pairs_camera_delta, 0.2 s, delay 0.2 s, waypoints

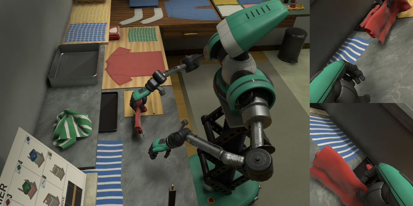R -94 34 1586, -14 77 62, -93 11 -35, 0, tips 16 43 122, 21 57 125, 4 56 124, -13 54 122, -28 56 110. L 30 250 1375, 2 75 67, 93 22 -28, 33, tips 14 -23 125, 21 -71 125, 4 -71 125, -13 -71 122, -28 -73 109. Base. Camera 1210, 0 -75 -66

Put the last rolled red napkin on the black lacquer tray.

R: position x=-1 y=-1 z=+0 thumb thumb_x=+0 thumb_y=+8 thumb_z=-3 index index_x=+0 index_y=-7 index_z=-2 middle middle_x=+0 middle_y=+0 middle_z=+0 ring ring_x=+0 ring_y=+0 ring_z=+0 little little_x=+0 little_y=+0 little_z=+0 | L: position x=+0 y=+0 z=+0 rotation rx=-0.1 ry=-0.2 rz=+0.0 thumb thumb_x=+0 thumb_y=+0 thumb_z=+0 index index_x=+0 index_y=+0 index_z=+0 middle middle_x=+0 middle_y=+0 middle_z=+0 ring ring_x=+0 ring_y=+0 ring_z=+0 little little_x=+0 little_y=+0 little_z=+0 | base forward=+17 left=+1 turn_left=+0.0
